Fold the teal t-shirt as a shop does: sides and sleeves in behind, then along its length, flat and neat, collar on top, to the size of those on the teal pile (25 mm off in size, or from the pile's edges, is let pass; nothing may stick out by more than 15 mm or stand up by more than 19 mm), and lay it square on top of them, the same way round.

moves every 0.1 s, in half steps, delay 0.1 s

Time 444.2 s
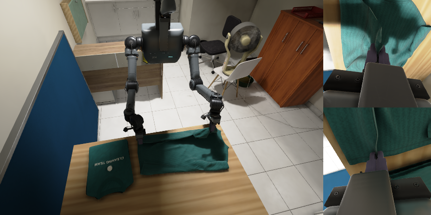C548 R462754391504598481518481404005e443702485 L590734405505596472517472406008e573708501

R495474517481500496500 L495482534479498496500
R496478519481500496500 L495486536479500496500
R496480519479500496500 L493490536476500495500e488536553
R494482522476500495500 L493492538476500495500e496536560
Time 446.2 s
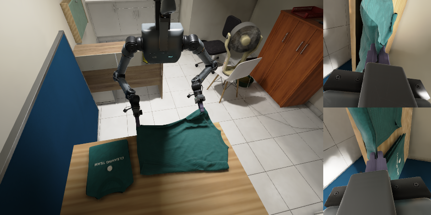C548 R455748422516551416510414450004e402722546 L582738450516545412508411455007e622709571

R495524517489500498500 L497538527489500498500
R497526515491500498500 L495540526491500498500
R498526513491500498500 L498538521492498500500
R498522509493500497500 L497534517494500499500
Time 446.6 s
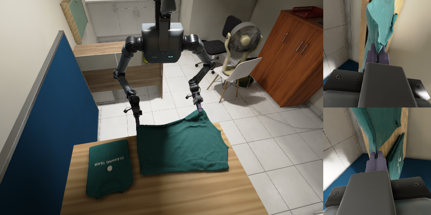C548 R454753426517545412508411456004e401722553 L582746457517538409507408462007e618710578

R497520507496500499500 L497528513496500499500
R499514504496500499500 L498522509496500499500
R499510504 L499516506
R498508502498500500500 L501512504498500500500
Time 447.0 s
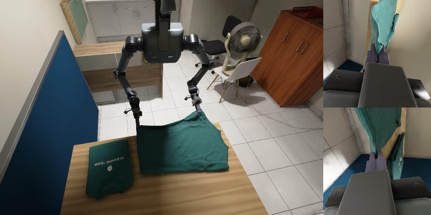C548 R454757427517541410507409460004e402722555 L581752459517535408506406466007e615711581

L500506502
hold
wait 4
L500502500500500500523
L500504500500500500540
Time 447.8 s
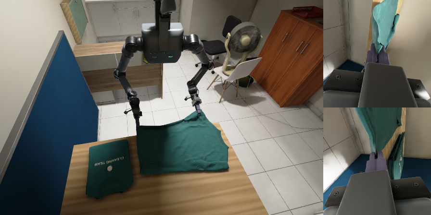C548 R454758428517541410508409460004e402722556 L581753460517534408507406466007e615712581

L498504502500500500540
L497504507500500500540
L498504511500500500540e504496501
L498502513500500500531
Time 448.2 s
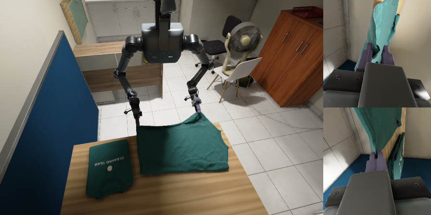C548 R454758428517541410508409460004e402722556 L581754460517534408507406466031e615712582

L498498519498500498500
L495500526498500498515
L491502535
L492502538498500500503
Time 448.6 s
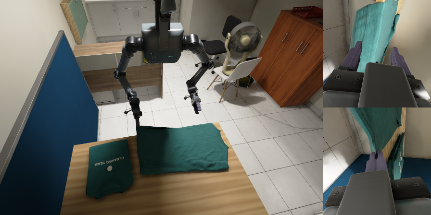C548 R454758428517541410508409460004e402722556 L581754464517533407506406467066e615711584

L493502536496500501500
L494502532496500499500
L496504521496500499500
R500500500 L498504509493500497500
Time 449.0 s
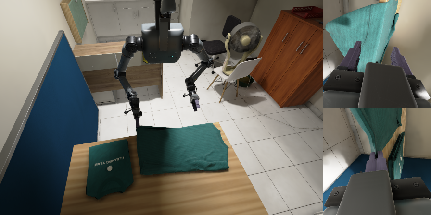C548 R454758428517541410508409460004e402722556 L579755472517531407506405469069e615709589

L498510502489500498500
L498514500485500497500
L498520500483500497500
L496526499483500497500
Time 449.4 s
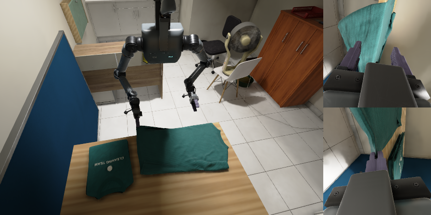C548 R454758428517541410508409460004e402722556 L579757474517524404504403477069e612710590

L498530498483500495500
L498534498483500497500
L496540499483500497500e464528483
L496544499483498497500
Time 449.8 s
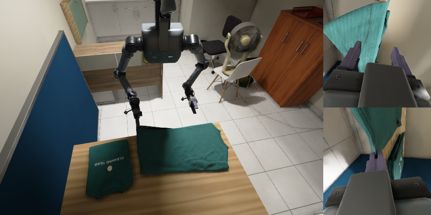C548 R454758428517541410508409460004e402722556 L578763473518510402502401490069e605715589

R500500500 L496546499485500497500
L494546499485500497500
L496540499487500498500
L496534499491500498500
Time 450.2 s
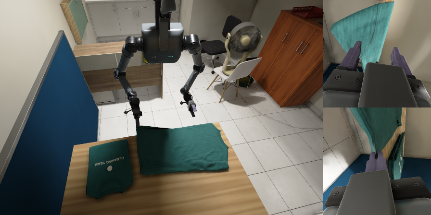C548 R454758428517541410508409460004e402722556 L577773473518497402499400503069e595722585

L498524500493500497500
L498516500
hold
hold
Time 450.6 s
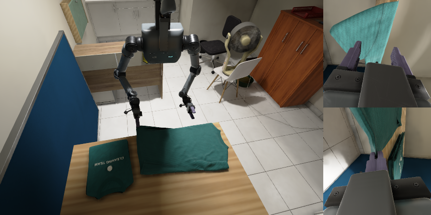C548 R454758428517541410508409460004e402722556 L576779473518491402498400508069e587725582

hold
hold
hold
hold
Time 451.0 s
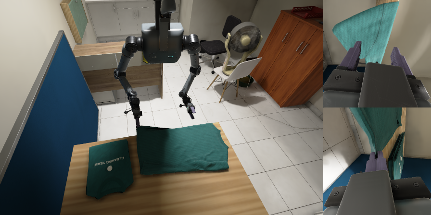C548 R454758428517541410508409460004e402722556 L576779473518492402498400508069e587726582

hold
hold
hold
hold
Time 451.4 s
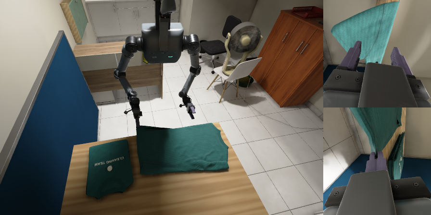C548 R454758428517541410508409460004e402722556 L576779473518492402498400508069e587725582

hold
hold
hold
hold
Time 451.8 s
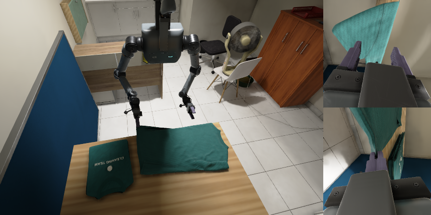C548 R454758428517541410508409460004e402722556 L576779473518492402498400508069e587725582

hold
L500502500
R500498500e503508504 L500508500e499508496
Re501514504 L500512500e499516496
Re496518501 L500518500e500520498
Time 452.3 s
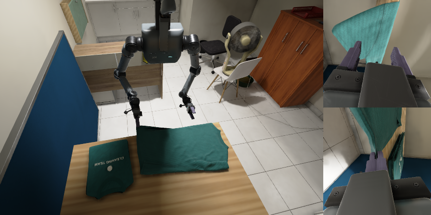C548 R454758428517541410508409460004e403722556 L576780473518492402498400508069e587726581

Re494520499 L500522500e500524500
Re494524499 L500526500e500528500
Re492528500 L500530500e500532500
Re491530498 L500534500e500536500
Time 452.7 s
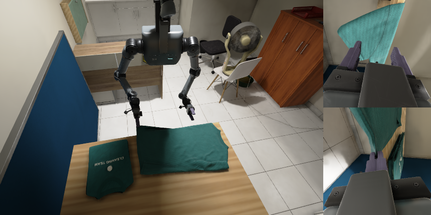C548 R454758428517541410508409460004e402727556 L576785473518492402498400508069e587731581

Re491534498 L500536500e500538500
Re491534496 L500538500e500540498
Re491534496 L500540500e498540498
Re493534495 L500542500e495540497
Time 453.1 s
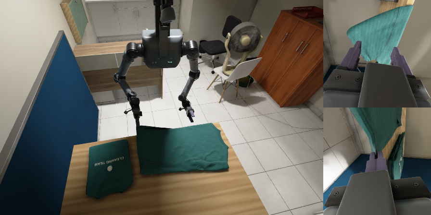C548 R454758428517541410507409460004e400734556 L576793473518492402498400508069e587739581

Re493534493 L500542500e495540497
Re493534493 L500542500e495540497
Re492534491 L500540500e496540499
Re492534491 L500538500e498540498
